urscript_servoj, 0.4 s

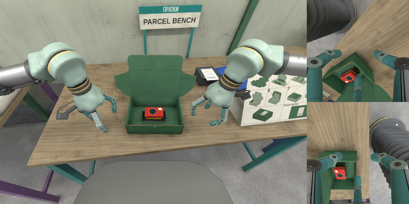R joints 100 52 -98 122 -109 92 71, 415 -197 171, 0 18 -98, -87 48 9, 70, tips 0 -47 147, 36 21 147, -36 21 147. L joints 86 51 -79 126 -120 109 121, 396 187 169, -1 -15 -99, 16 98 -15, 80, tips 0 47 147, 42 -24 147, -42 -24 147. Torso joints 355. Base. Head 0 48. Camera 104 0 588, 67 0 -75, 0 -100 0
servoj([1.7520, 0.9161, -1.7169, 2.1320, -1.8937, 1.5993, 1.2338]) # right
rq_move(129) # right
set_thumb([0.000, -0.047, 0.147]) # right
set_index([0.036, 0.021, 0.147]) # right
set_middle([-0.036, 0.021, 0.147]) # right
servoj([1.4954, 0.8819, -1.3802, 2.1944, -2.0980, 1.9013, 2.1101]) # left
rq_move(111) # left
set_thumb([0.000, 0.047, 0.147]) # left
set_index([0.042, -0.024, 0.147]) # left
set_middle([-0.042, -0.024, 0.147]) # left
set_torso([0.355])
set_base([0.000, 0.000, 0.0000])
set_head([-0.0003, 0.8380])

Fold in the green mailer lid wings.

servoj([1.5970, 0.9119, -1.5815, 1.7267, -1.7486, 1.3308, 0.8714]) # right
rq_move(130) # right
set_thumb([0.000, -0.043, 0.147]) # right
set_index([0.037, 0.022, 0.147]) # right
set_middle([-0.037, 0.022, 0.147]) # right
servoj([1.4658, 0.8941, -1.3620, 1.9304, -2.0087, 1.6578, 1.4367]) # left
rq_move(144) # left
set_thumb([0.000, 0.038, 0.146]) # left
set_index([0.032, -0.018, 0.146]) # left
set_middle([-0.032, -0.018, 0.146]) # left
